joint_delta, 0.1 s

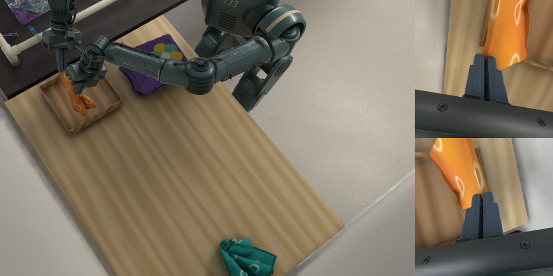R joints 85 41 -77 82 -94 63 -54, 626 -159 999, 44 40 -80, 88 -4 47, 2. L joints 100 1 -98 59 83 -67 -32, 628 -58 997, 45 -15 -88, -89 3 -46, 3. Torso joints 360. Base. Camera 789 751 2298, -28 -30 -91, -80 60 4

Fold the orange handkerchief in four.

R499503502490505500470502 L498487497486491503517498
